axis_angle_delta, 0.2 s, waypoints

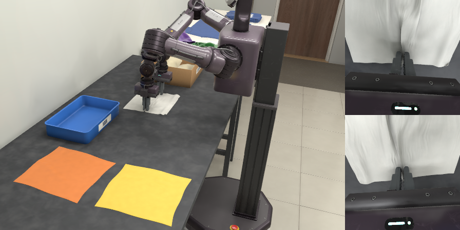R 445 -87 14, 0 0 -100, 100 0 0, 5. L 446 124 14, 0 0 -100, -100 0 0, 5. Base. Camera -145 1721 845, 24 -86 -45, -95 -30 6

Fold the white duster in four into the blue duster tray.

right position: 0.0 -0.1 0.9; rotation: 0.39 0.92 0.06 0.1; gripper: 0.7
left position: 0.1 0.0 0.9; rotation: -0.14 0.99 -0.07 0.1; gripper: 0.7
base: 0.0 0.0 0.0
